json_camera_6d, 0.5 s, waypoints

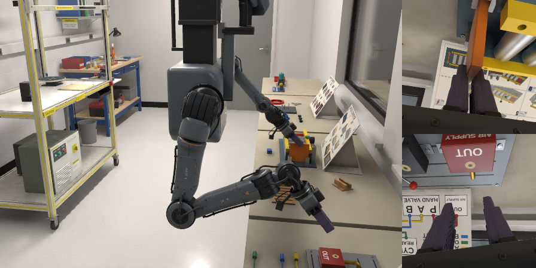R 398 286 1232, 61 79 6, 12 -16 98, 40. L 526 50 2070, 70 71 10, 17 -31 94, 10. Base. Camera 1657, 0 -95 -31
{"right": {"position": [0.398, 0.286, 1.232], "rotation": [-0.782, 0.591, 0.195, 0.122, -0.162, 0.979], "gripper": 0.040}, "left": {"position": [0.526, 0.050, 2.070], "rotation": [-0.694, 0.638, 0.335, 0.171, -0.306, 0.937], "gripper": 0.010}, "base": [0.000, 0.000, 0.000]}

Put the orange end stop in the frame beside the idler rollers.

{"right": {"position": [0.398, 0.286, 1.233], "rotation": [-0.782, 0.591, 0.195, 0.122, -0.162, 0.979], "gripper": 0.040}, "left": {"position": [0.527, 0.061, 2.074], "rotation": [-0.693, 0.639, 0.335, 0.171, -0.306, 0.937], "gripper": 0.000}, "base": [0.000, 0.000, 0.000]}
